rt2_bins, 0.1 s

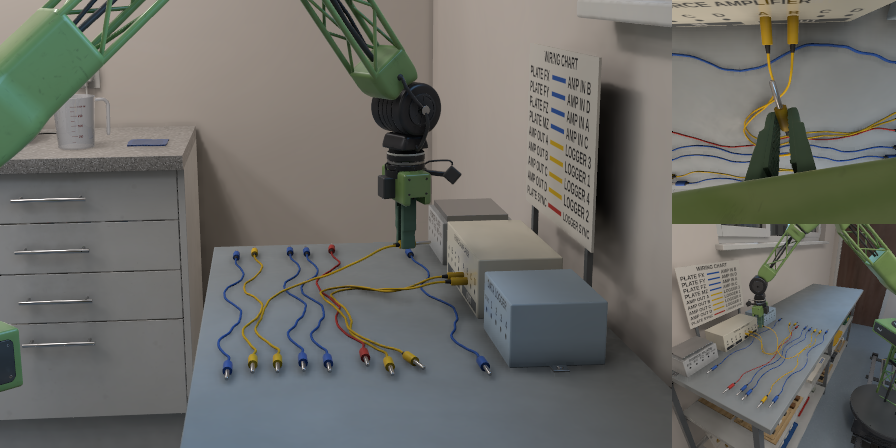R 875 -167 96, 0 0 -100, -46 -89 0, 12. Base. Camera -434 -1349 538, 68 70 -22, 72 -70 -1

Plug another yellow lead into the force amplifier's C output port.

0 129 114 115 127 128 114 254 128 128 128
